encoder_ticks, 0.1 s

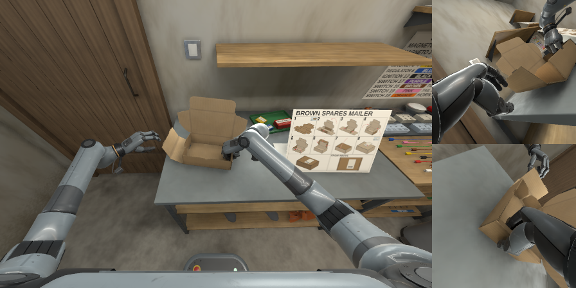R joints 27 29 -34 99 55 -70 -45, 568 -73 834, 19 -9 -98, 13 99 -6, 4, tips 16 34 124, 24 55 123, 6 54 123, -14 42 54. L joints 9 41 4 81 121 -56 -85, 610 307 892, 52 -54 -67, -40 54 -74, 40, tips 17 -18 124, 26 -75 125, 6 -75 125, -13 -40 67. Torso joints 669. Base. Head 0 48. Camera 125 1 1423, 67 0 -74, 0 -100 0
2360,2382,1660,3169,2670,1249,1540,4,16,34,124,24,55,123,6,54,123,-14,42,54,2147,2515,2091,2973,3425,1412,1082,40,17,-18,124,26,-75,125,6,-75,125,-13,-40,67,669,0,0,2048,2049,2593

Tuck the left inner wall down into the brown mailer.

2360,2376,1658,3141,2683,1255,1529,0,19,56,115,23,48,120,6,48,120,-14,42,57,2136,2478,2106,2936,3453,1422,1031,41,17,-19,124,26,-75,125,6,-75,125,-13,-41,67,668,0,0,2048,2049,2593
